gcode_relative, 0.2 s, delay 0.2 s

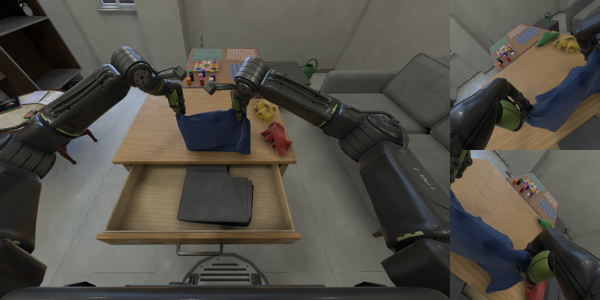R 592 -45 953, 2 -7 -100, 99 14 1, 3, tips 16 28 124, 21 47 125, 3 45 125, -12 46 122, -28 87 110. L 580 156 976, -3 -13 -99, -99 14 1, 0, tips 10 -42 121, 22 -49 125, 4 -61 123, -12 -56 120, -28 -86 110. Base. Head 0 50. Camera 102 1 1336, 64 0 -77, 0 -100 0

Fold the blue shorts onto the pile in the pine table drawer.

T1 G91 G1 X-12.1 Y-0.5 Z-3.5 A0.0 B0.0 C0.0 S0.0
T2 G91 G1 X-12.1 Y0.4 Z-3.0
